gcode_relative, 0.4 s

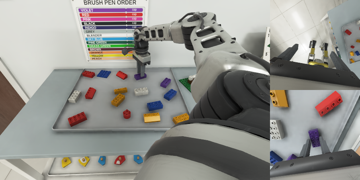R 440 -587 38, 0 0 -100, 89 -45 0, 30. L 375 153 388, 0 0 -100, 0 -100 0, 110. Base. Head -53 41. Camera 91 -68 445, 45 -61 -65, -80 -60 0

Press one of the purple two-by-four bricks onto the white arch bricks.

T1 G91 G1 X0.4 Y0.1 Z-2.9
